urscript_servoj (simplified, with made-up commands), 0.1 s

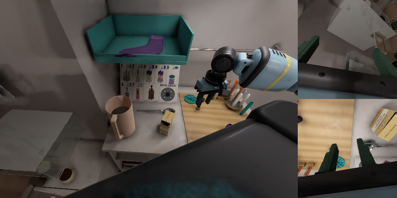R joints 78 81 -68 122 88 -93 50, 342 -400 249, 1 0 -100, 17 99 0, 39. L joints 95 76 -52 131 -88 103 -127, 356 349 431, 42 0 -91, 0 100 0, 110. Torso joints 515. Base. Camera 90 -29 642, 65 -26 -71, -37 -93 0
right: servoj([1.3571, 1.4067, -1.1850, 2.1217, 1.5362, -1.6240, 0.8718])
right: rq_move(164)
left: servoj([1.6661, 1.3236, -0.9066, 2.2810, -1.5290, 1.7930, -2.2168])
left: rq_move(0)
set_torso([0.515])
set_base([0.000, 0.000, 0.0000])

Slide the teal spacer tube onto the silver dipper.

right: servoj([1.3565, 1.4080, -1.1852, 2.1213, 1.5366, -1.6231, 0.8703])
left: servoj([1.6671, 1.3222, -0.9064, 2.2822, -1.5288, 1.7944, -2.2146])
set_base([-0.003, -0.033, -0.0341])
